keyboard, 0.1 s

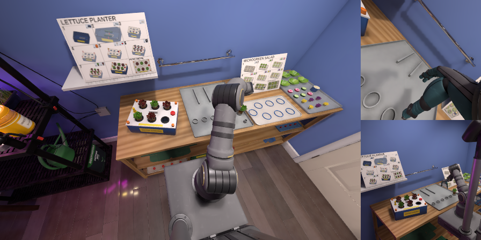R 303 608 596, 0 100 0, -25 0 97, 76, tips 13 -5 105, 20 84 106, 6 84 106. Base. Head -13 55. Camera 1517, 0 82 58, 100 0 0

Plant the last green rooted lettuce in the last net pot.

> d24 f2 w1 e2 x1
